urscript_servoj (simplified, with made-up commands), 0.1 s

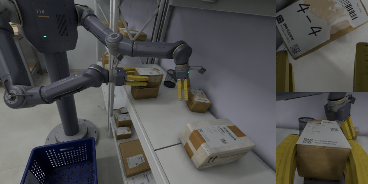R joints 45 8 -46 93 -133 34 -23, 686 171 1102, 48 88 -3, 88 -48 0, 78. L joints 79 -13 63 47 94 89 -38, 882 334 1030, 41 13 -90, 29 -96 0, 110. Camera 1019 -312 1395, -48 67 -56, 74 66 15
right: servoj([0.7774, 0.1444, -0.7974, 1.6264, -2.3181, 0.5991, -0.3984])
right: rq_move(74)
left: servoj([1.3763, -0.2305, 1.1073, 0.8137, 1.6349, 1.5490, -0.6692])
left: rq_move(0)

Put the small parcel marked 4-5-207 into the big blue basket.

right: servoj([0.7771, 0.1465, -0.7971, 1.6281, -2.3168, 0.5995, -0.3987])
right: rq_move(86)
left: servoj([1.3792, -0.2448, 1.1056, 0.8053, 1.6275, 1.5628, -0.6691])
